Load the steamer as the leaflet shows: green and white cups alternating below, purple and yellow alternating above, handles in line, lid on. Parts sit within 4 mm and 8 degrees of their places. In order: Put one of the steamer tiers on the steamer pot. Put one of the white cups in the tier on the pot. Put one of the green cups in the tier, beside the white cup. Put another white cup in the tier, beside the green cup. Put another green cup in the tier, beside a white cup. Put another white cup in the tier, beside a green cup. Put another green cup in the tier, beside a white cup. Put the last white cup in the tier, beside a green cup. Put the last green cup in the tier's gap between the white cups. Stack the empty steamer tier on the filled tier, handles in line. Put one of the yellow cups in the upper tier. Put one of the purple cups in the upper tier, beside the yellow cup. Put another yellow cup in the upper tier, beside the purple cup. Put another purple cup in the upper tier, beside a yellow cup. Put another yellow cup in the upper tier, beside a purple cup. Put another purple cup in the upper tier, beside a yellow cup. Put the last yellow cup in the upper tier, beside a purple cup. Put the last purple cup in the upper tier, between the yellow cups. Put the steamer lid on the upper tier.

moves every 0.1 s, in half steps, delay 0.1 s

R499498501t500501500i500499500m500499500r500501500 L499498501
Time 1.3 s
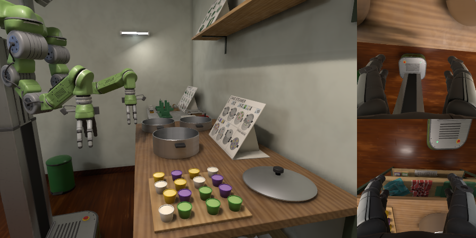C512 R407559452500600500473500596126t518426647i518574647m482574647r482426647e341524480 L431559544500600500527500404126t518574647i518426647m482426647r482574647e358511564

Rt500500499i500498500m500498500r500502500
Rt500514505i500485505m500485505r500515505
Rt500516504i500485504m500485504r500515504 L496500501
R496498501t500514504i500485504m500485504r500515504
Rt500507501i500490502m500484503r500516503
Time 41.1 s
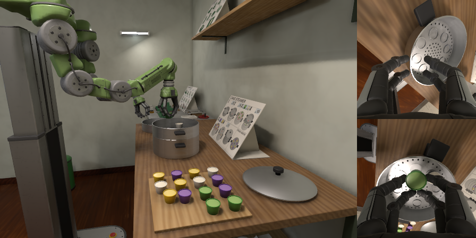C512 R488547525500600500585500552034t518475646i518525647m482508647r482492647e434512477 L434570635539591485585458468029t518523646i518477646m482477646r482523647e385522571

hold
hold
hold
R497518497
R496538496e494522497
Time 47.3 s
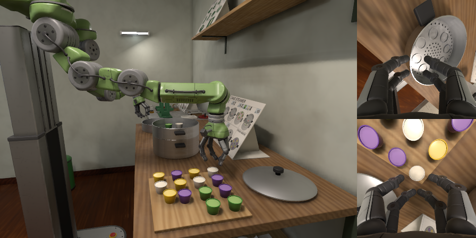C512 R537576436500600500425500566049t518467647i518533647m482508647r482492647e461501439 L434570635539591485585459468029t518523646i518477646m482477646r482523647e385522572

R496518501
R494538503
R494546503
R497538500
R497526497
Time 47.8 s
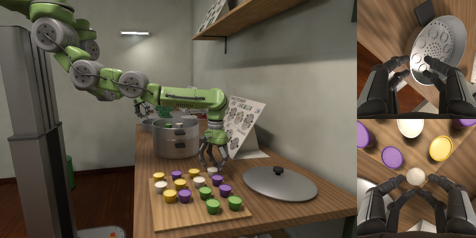C512 R537583436499600500425500566049t518467647i518533647m482508647r482492647e461503439 L434570635539591485585458468029t518523646i518477646m482477646r482523647e385522572

R497514497
hold
hold
hold
R497500500t500508500i500492500
hold
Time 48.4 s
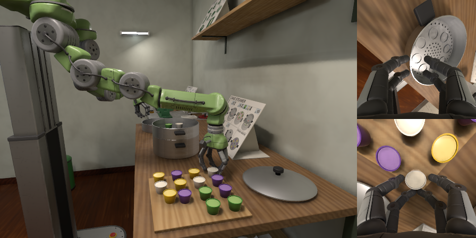C512 R537586436500600500425500566049t518468647i518532647m482508647r482492647e462504439 L434570635539591485585458468029t518523646i518477646m482477646r482523647e385522572

hold
Ri500497500
Rt500503500i500495500
Rt500505499i500493499
Rt500506499i500492499
Rt500507499i500490498
Rt500507498i500489497
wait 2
R496470501
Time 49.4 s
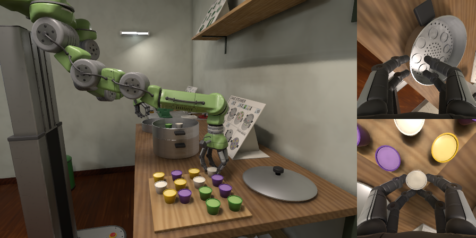C512 R537586436500600500425500566034t518475647i518525647m482508647r482492647e462504439 L434570635539591485585459468029t518523646i518477646m482477646r482523647e385522572

R493438504
R485412514500508500500
R477404525500516500500
R468404542500526500500
R459412555501532501500
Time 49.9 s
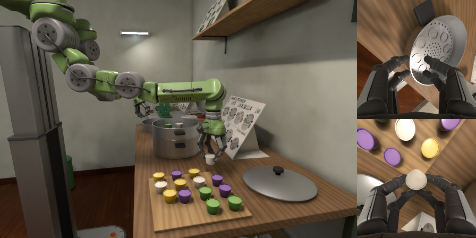C512 R534568440501600500430501572034t518475647i518525647m482508647r482492647e454503442 L434570635539591485585459468029t518523646i518477646m482477646r482523647e385522572

R452424565500536503500
R446434574500538503500
R441446578500538503500
R438456580501536501500
R437464585503536503500
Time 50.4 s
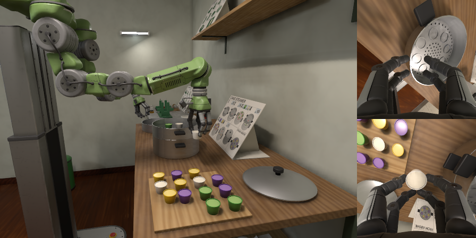C512 R521551458501600500457501590034t518475647i518525647m482508647r482492647e443503449 L434570635539591485585459468029t518523646i518477646m482477646r482523647e385522572

R435470586501538504500
R434474587500538503500
R434478587501536501500
R434482587501536501500
R434484587501536501500
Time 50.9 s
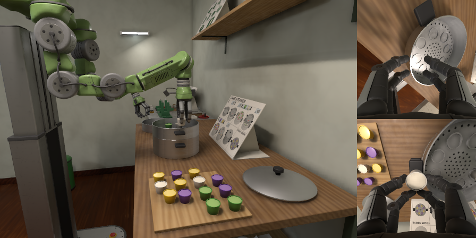C512 R506544479501600500485500599033t518475647i518525647m482508647r482492647e435504456 L434570635539591485585459468029t518523646i518477646m482477646r482523647e385522572

R433486589501536501500
R433490589501536501500
R434496587500532503500
R437504582501524501500
R449514565501514501500
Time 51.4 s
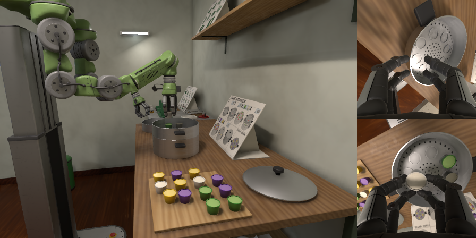C512 R488542505500600499519501598033t518475647i518525647m482508647r482492647e427507466 L434570635539591485585459468029t518523646i518477646m482477646r482523647e385522572

R462522547
R480522525
R491516508
R497508500
R497502497
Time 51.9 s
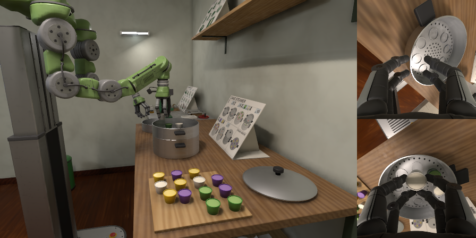C512 R481547514500600500523500597033t518475647i518525647m482508647r482492647e425511468 L434570635539591485585459468029t518523646i518477646m482477646r482523647e385522571

hold
hold
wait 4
R499498496
hold
hold
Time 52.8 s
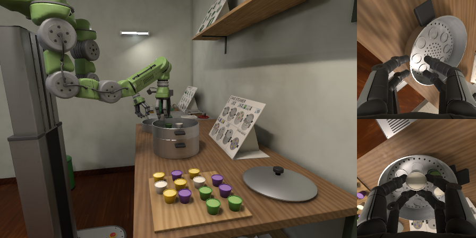C512 R481547514500600500523500597033t518475647i518525647m482508647r482492647e425511468 L434570635539591485585458468029t518523646i518477646m482477646r482523647e385522571

hold
R497520500
R496540501e494524497
R496552498e490524493
R497554497e492524494 Le501500501
R497548497e493524496 Le501498501
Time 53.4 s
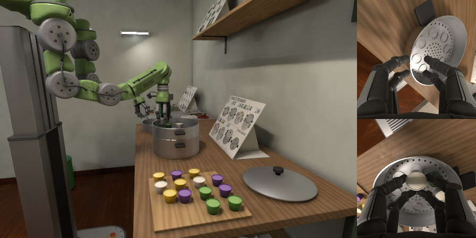C512 R481555514500600500523500597033t518475647i518525647m482508647r482492647e424516467 L434570635539591485585458468029t518523646i518477646m482477646r482523647e385522571

R499536499
R499524499
R497514497
R497504497
hold
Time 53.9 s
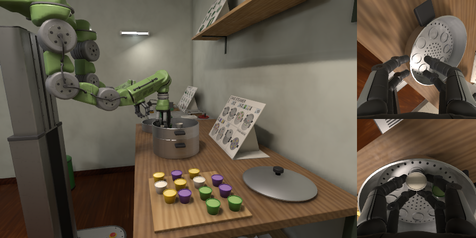C512 R481563514500600500523500597033t518475647i518525647m482508647r482492647e423520467 L434570635539591485585458468029t518523646i518477646m482477646r482523647e385522571

hold
Rt500487500i500510500
Rt500484499
Rt500484499i500510500
Rt500496500
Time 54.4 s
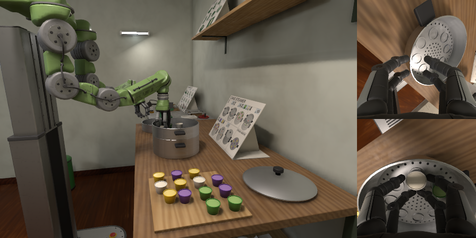C512 R481563515500600500523500597053t518462646i518532647m482508647r482492647e423519467 L434570635539591485585458468029t518523646i518477646m482477646r482523647e385522571

Rt500505501i500501500
Rt500508501i500499500
Ri500498500
hold
hold
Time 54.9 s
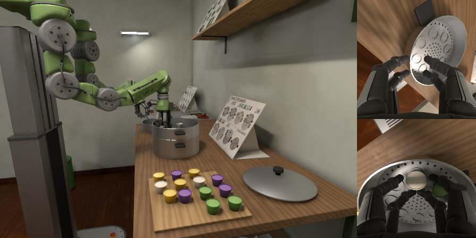C512 R481563515500600500523500597050t518467647i518533647m482508647r482492647e423519467 L434570635539591485585458468029t518523646i518477646m482477646r482523647e385522571

hold
R500472494
R503440489
R512416469500502497500e507444493 Le501502501
R524410444499504496500
R538424418499506493500
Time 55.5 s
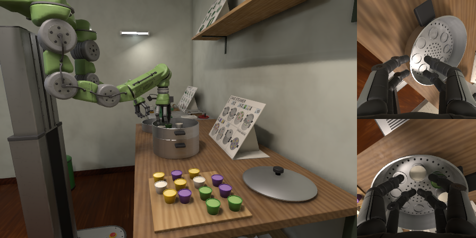C512 R483550511501600500524499597050t518467647i518533647m482508647r482492647e424510465 L434570635539591485585458468029t518523646i518477646m482477646r482523647e385522572

R548452397497508491500
R555478384496510490500
R558498381495510491500
R557516383495510491500
R557524383495508489500
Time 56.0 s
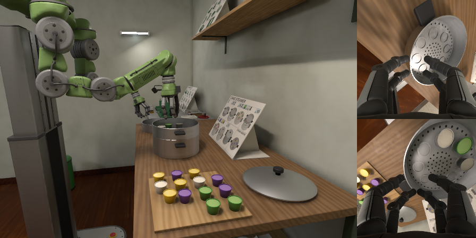C512 R496542483509600498531499595050t518467647i518533647m482508647r482492647e426509455 L434570635539591485585458468029t518523646i518477646m482477646r482523647e385522572

R555530384495508489500
R554534385495510489500
R554536385495510489500
R555538384495510489500
R555538384495510489500
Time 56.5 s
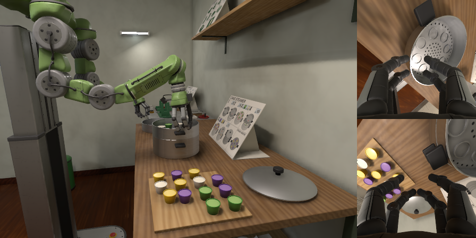C512 R511551454517598493539500592050t518467647i518533647m482508647r482492647e429517446 L434570635539591485585458468029t518523646i518477646m482477646r482523647e385522572

R555538387495510489500
R555536387495508489500
R554536385495508489500
R554538385495510489500
R554538385493510487500
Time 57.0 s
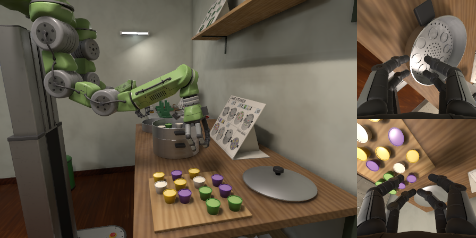C512 R526560424524596487546500589050t518467647i518533647m482508647r482492647e437519437 L434570635539591485585458468029t518523646i518477646m482477646r482523647e385522572

R555536387493510487500
R554536388495508489500
R554536391496506490500
R551534394497504491500
R542526413497504494500
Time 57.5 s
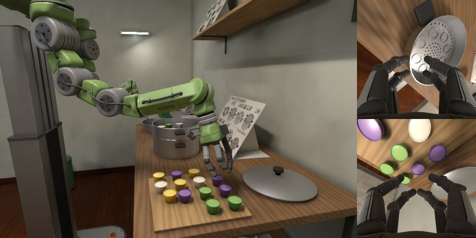C512 R540570395530594482552500585050t518467647i518533647m482508647r482492647e448515426 L434570635539591485585458468029t518523646i518477646m482477646r482523647e385522572

R530518436
R518512461
R509506478
hold
hold
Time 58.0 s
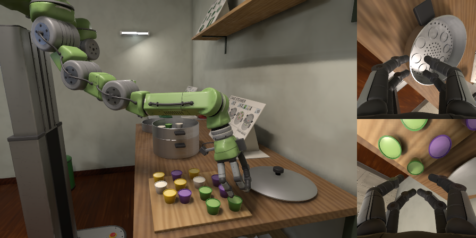C512 R547574382531593480553500585050t518467647i518533647m482508647r482492647e454510420 L434570635539591485585459468029t518523646i518477646m482477646r482523647e385522572

hold
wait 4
R499500501
hold
hold
R497498500
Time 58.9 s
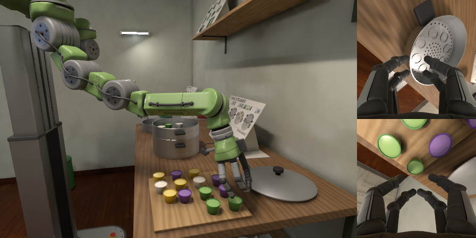C512 R547574383532593480553500585050t518467647i518533647m482508647r482492647e454510420 L434570635539591485585459468029t518523646i518477646m482477646r482523647e385522572

hold
R497508500
R496528498
R496540498
R497538497
R499528499
R497518500
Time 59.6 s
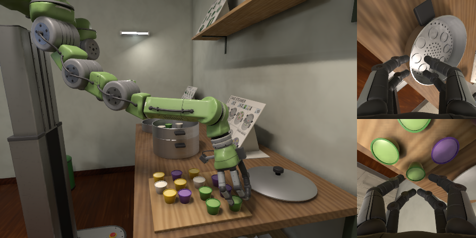C512 R546583382531593480553500585050t518467647i518533647m482508647r482492647e455511420 L434570635539591485585459468029t518523646i518477646m482477646r482523647e385522572

R499508501
R497502500
hold
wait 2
Rt500509500i500492500
hold
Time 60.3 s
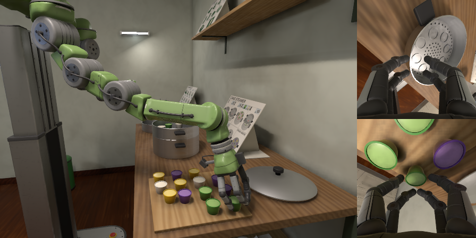C512 R546584382532593480553500585050t518467647i518533647m482508647r482492647e455511420 L434570635539591485585459468029t518523646i518477646m482477646r482523647e385522572

Ri500493500
Rt500503499i500496500
Rt500504498i500493499
Rt500505498i500490498
Rt500506498i500488497
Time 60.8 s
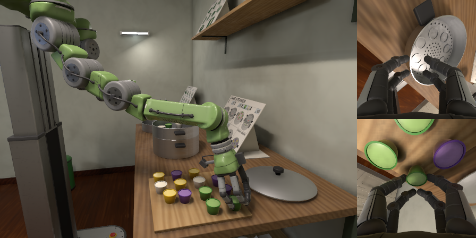C512 R546584382532593480553500585037t518474647i518527647m482508647r482492647e455511420 L434570635539591485585459468029t518523646i518477646m482477646r482523647e385522572

Rt500507498i500487497
Rt500508498i500487497
Rt500509498i500486496
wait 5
R497496500
hold
hold
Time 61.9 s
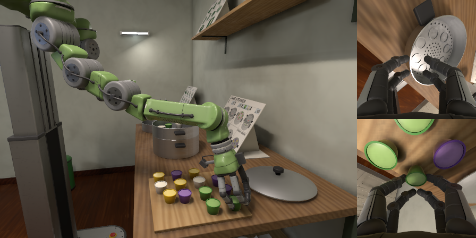C512 R546584382532593480553500585035t518474647i518525647m482508647r482492647e455511420 L434570635539591485585459468029t518523646i518477646m482477646r482523647e385522572

hold
R493470507
R487440518500498500500
R476422542500494500500
R463422563500488500500
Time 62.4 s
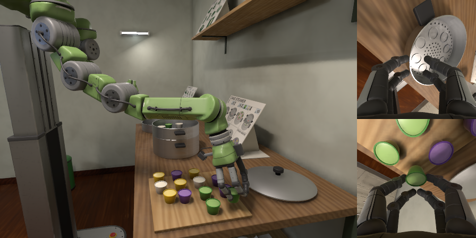C512 R544575387532593481552500586035t518474647i518525647m482508647r482492647e450514423 L434570635539591485585459468029t518523646i518477646m482477646r482523647e385522572

R453430578500478500500
R448440588500472500500
R447452592501470501500
R448458593501468501500
R447462595500468503500
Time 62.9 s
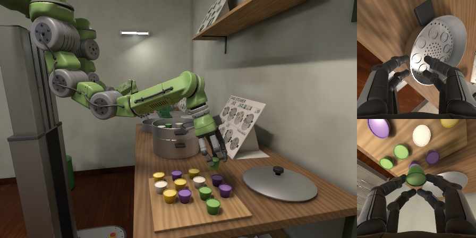C512 R532560409537592488530500595035t518474647i518525647m482508647r482492647e436521432 L434570635539591485585459468029t518523646i518477646m482477646r482523647e385522572

R445466596500468503500
R445470596501468501500
R444472598501468501500
R444474598501468501500
R444474598501468501500
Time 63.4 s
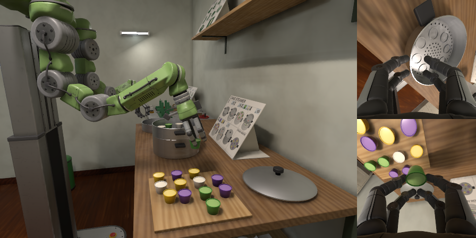C512 R518552435538592498502501600035t518474647i518525647m482508647r482492647e423524440 L434570635539591485585459468029t518523646i518477646m482477646r482523647e385522572

R444474598501466501500
R444474598501466501500
R444476598501468501500
R444476598501468501500e470488515 Le500502500
R444476598501468501500
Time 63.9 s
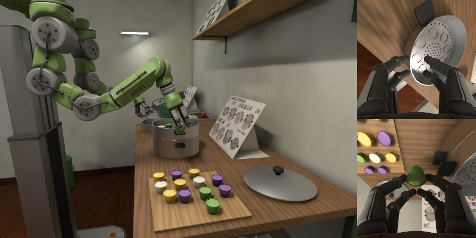C512 R504546461537593509474501597035t518474647i518525647m482508647r482492647e414524445 L434570635539591485585459468029t518523646i518477646m482477646r482523647e385523572

R442476599501466501500
R442480599501466501500
R445484599501468501500
R445490599501474501500
R445494596503480500500
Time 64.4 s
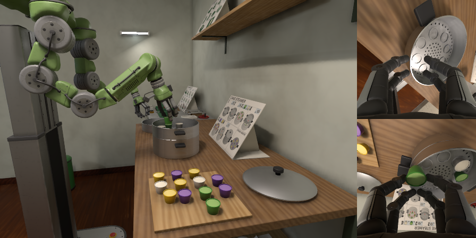C512 R490541488532593518449501586035t518474647i518525647m482508647r482492647e409522449 L434570635539591485585459468029t518523646i518477646m482477646r482523647e385523572

R453506581503488500500
R462516561
R478520535501498501500
R490516512
R496510501
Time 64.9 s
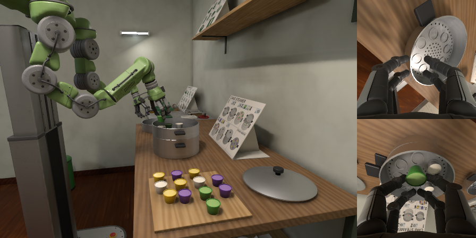C512 R482544502531593520445501583035t518474647i518525647m482508647r482492647e407524451 L434570635539591485585458468029t518523646i518477646m482477646r482523647e385523572

hold
hold
hold
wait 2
R499500496
R500500494
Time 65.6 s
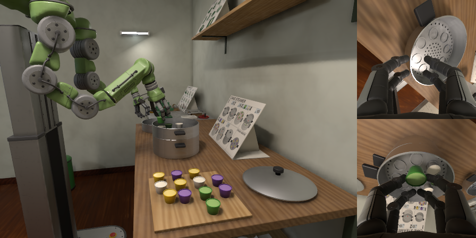C512 R482545502531593521444500583035t518474647i518525647m482508647r482492647e407524451 L434570635539591485585458468029t518523646i518477646m482477646r482523647e385523572

hold
hold
hold
R500518500
R501538501
R500552500
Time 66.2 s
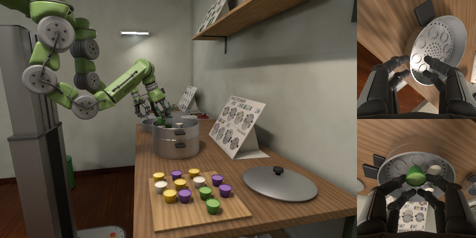C512 R482547502531593521444500583035t518474647i518525647m482508647r482492647e407525451 L434570635539591485585458468029t518523646i518477646m482477646r482523647e385523572

R500552497
R499546496
R497536497
R499524499
R499512499
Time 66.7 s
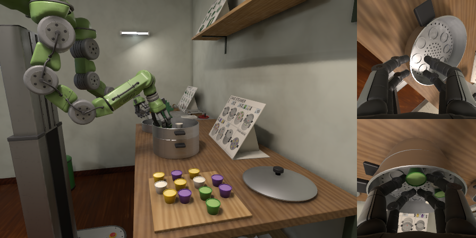C512 R483560502531593521444500583035t518474647i518525647m482508647r482492647e404530449 L434570635539591485585458468029t518523646i518477646m482477646r482523647e385523572

R499504499
R497504497
hold
hold
Rt500487500i500510500
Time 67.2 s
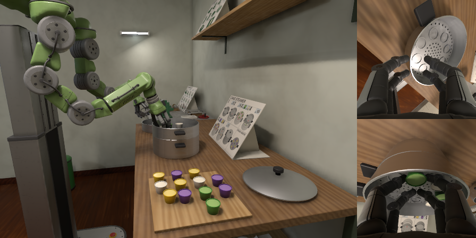C512 R483561502531593521444500583035t518474647i518525647m482508647r482492647e404530449 L434570635539591485585458468029t518523646i518477646m482477646r482523647e385523572

Rt500484499
Rt500484499i500510500
Rt500496500i500505500
Rt500505501i500500499
Rt500508501i500498500
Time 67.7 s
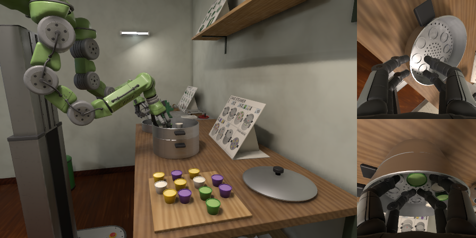C512 R483561502531593521444500583058t518461647i518535647m482508647r482492647e403530449 L434570635539591485585458468029t518523646i518477646m482477646r482523647e385523572

Rt500506500
hold
hold
R500468494
R502438487500498500500
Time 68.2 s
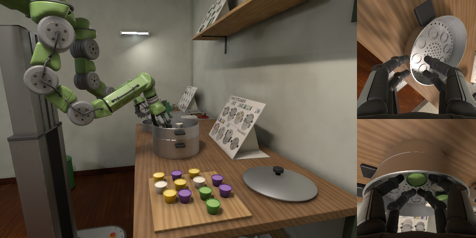C512 R483559502531593521444500583050t518467647i518533647m482508647r482492647e404530449 L434570635539591485585458468029t518523646i518477646m482477646r482523647e385523572

R509418469498490504500
R518420447496480507500
R530448422493472510500
R537484402490466510500
R537514393488464511500
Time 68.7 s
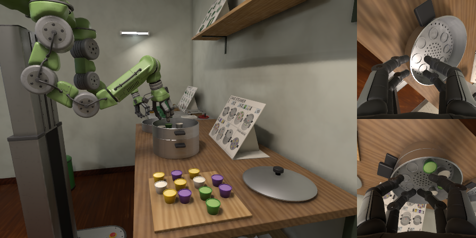C512 R488544487522595522429500571050t518467647i518533647m482508647r482492647e411521449 L434570635539591485585458468029t518523646i518477646m482477646r482523647e385523572

R534532393487464510500
R524542395488466508500
R517544393487466507500
R506544393486464505500
R500542392486464505500
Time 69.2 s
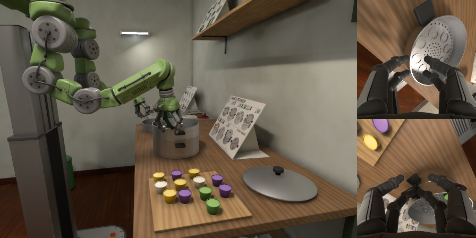C512 R494555459508598517411500545050t518467647i518533647m482508647r482492647e416517443 L434570635539591485585458468029t518523646i518477646m482477646r482523647e385523572

R493544394486464505500
R490544394484464504500
R484546393484464501500
R480544395484466501500
R477544395484470501500
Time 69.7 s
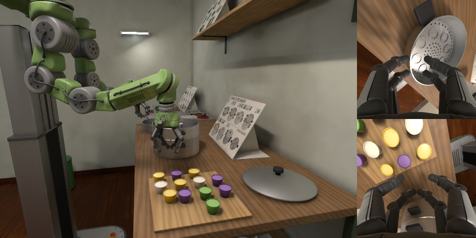C512 R491566432501600506401500514050t518467647i518533647m482508647r482492647e415517439 L434570635539591485585458468029t518523646i518477646m482477646r482523647e385523572

R476542399487474501500
R478536413492484500500
R482530432
R487520454
R492510474
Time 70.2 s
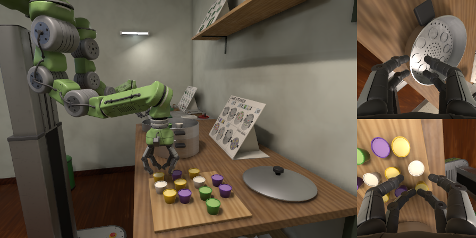C512 R486575412500600501400500502050t518467647i518533647m482508647r482492647e413519436 L434570635539591485585458468029t518523646i518477646m482477646r482523647e385523572

R495502489
R497500497
hold
hold
hold
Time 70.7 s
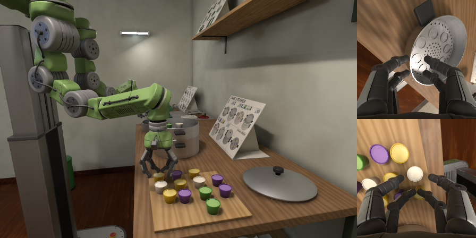C512 R485576410500600500400500502050t518467647i518533647m482508647r482492647e413519435 L434570635539591485585458468029t518523646i518477646m482477646r482523647e385523572

hold
R501520499e503494500 Le500502500
R504538502
R503544503
R500538500
R499526499
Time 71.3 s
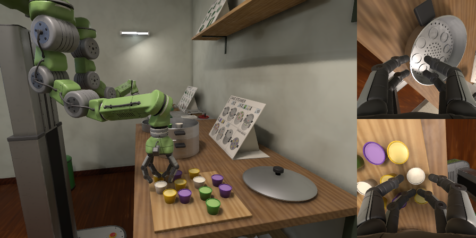C512 R486583411499600500400499502050t518467647i518533647m482508647r482492647e413520435 L434570635539591485585458468029t518523646i518477646m482477646r482523647e385523572

R497516497
hold
hold
hold
Rt500509500i500492500
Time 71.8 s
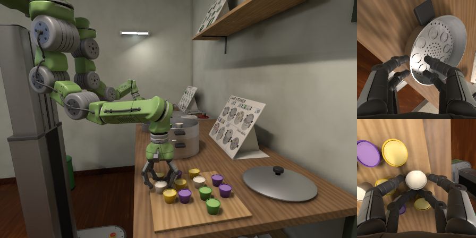C512 R486586411500600500400500502050t518467647i518533647m482508647r482492647e413521435 L434570635539591485585458468029t518523646i518477646m482477646r482523647e385523572

hold
Ri500493500
R499500499i500496500
Rt500503500i500494500
Rt500505499i500492499
Rt500506499i500490498
Rt500507498i500488497
Rt501508498
Rt501508497
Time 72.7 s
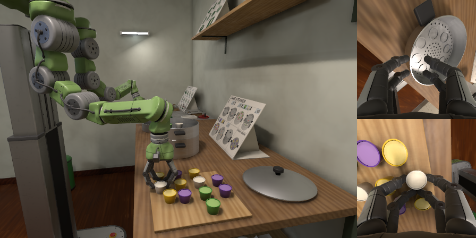C512 R486586411500600500400500502035t519475647i518526647m482508647r482492647e413521435 L434570635539591485585458468029t518523646i518477646m482477646r482523647e385523572

hold
hold
R500470506
R500438517
R502412545500502500500
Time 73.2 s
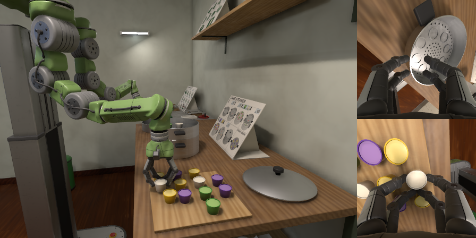C512 R486580412500600500400500502035t519475646i518526647m482508647r482492647e413519436 L434570635539591485585459468029t518523646i518477646m482477646r482523647e385523572

R504406574500506500500
R506410596500508500500
R507420612501510501500
R507432620501510501500
R508440625501510501500
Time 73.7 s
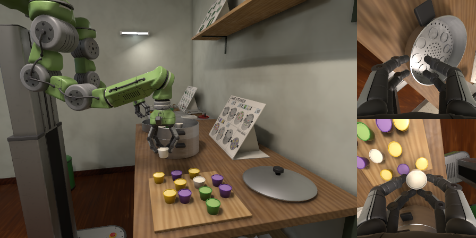C512 R488559437501600499400501509035t519475646i518526647m482508647r482492647e413512441 L434570635539591485585459468029t518523646i518477646m482477646r482523647e385523572

R508446628503510500500
R508450630503512500500
R508454630501512501500
R508458630501510501500
R508464630503510500500
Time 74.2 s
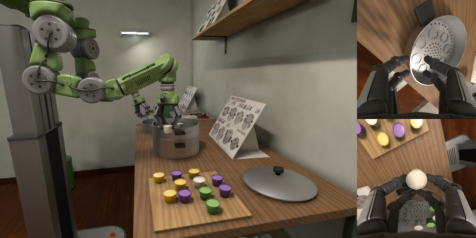C512 R491546471500600499402500519035t519475646i518526647m482508647r482492647e421507450 L434570635539591485585459468029t518523646i518477646m482477646r482523647e385523572

R507474626503508500500
R504492603503506500500
R502508575
R500516541
R500516514
